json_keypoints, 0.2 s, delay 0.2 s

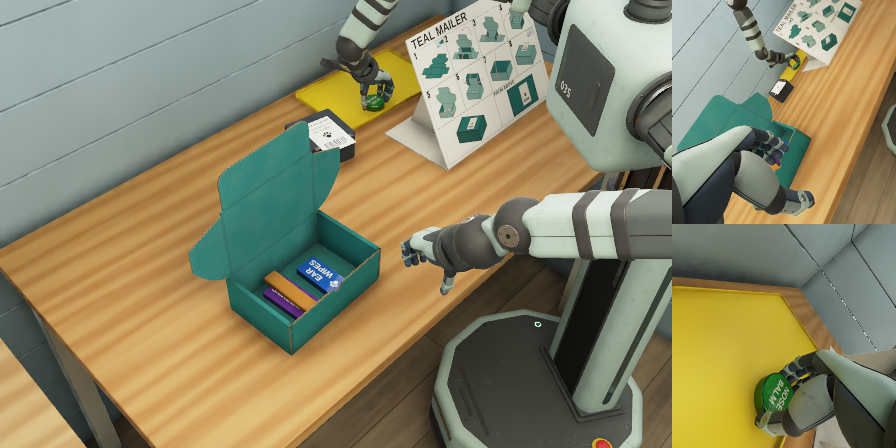R 318 -550 19, -1 0 -100, -79 -61 1, 47, tips 13 8 104, 17 68 105, 3 69 105, -11 63 102. L 415 173 198, 1 -4 -100, -26 96 -4, 55, tips 12 -6 104, 18 -73 105, 3 -73 105, -10 -73 102. Base. Camera 711 843 1010, -15 -70 -70, -98 21 0
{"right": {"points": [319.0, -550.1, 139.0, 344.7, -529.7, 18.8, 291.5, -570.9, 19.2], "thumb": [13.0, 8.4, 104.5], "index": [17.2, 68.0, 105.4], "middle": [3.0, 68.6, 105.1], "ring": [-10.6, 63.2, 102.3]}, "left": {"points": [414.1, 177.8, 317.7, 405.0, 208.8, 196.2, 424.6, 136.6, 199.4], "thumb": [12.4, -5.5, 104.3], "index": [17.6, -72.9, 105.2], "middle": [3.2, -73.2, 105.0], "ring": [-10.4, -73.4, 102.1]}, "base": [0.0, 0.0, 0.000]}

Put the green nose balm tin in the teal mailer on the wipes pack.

{"right": {"points": [327.8, -533.9, 193.4, 346.4, -516.6, 73.2, 306.7, -551.4, 73.6], "thumb": [13.8, 26.5, 102.4], "index": [16.8, 56.8, 104.2], "middle": [3.3, 61.5, 103.9], "ring": [-10.6, 60.2, 101.3]}, "left": {"points": [414.3, 177.5, 317.6, 405.2, 208.5, 196.1, 424.9, 136.1, 199.4], "thumb": [12.1, -5.5, 104.2], "index": [17.3, -73.0, 105.1], "middle": [3.2, -73.4, 105.0], "ring": [-10.3, -73.2, 102.1]}, "base": [0.0, 0.1, 0.000]}
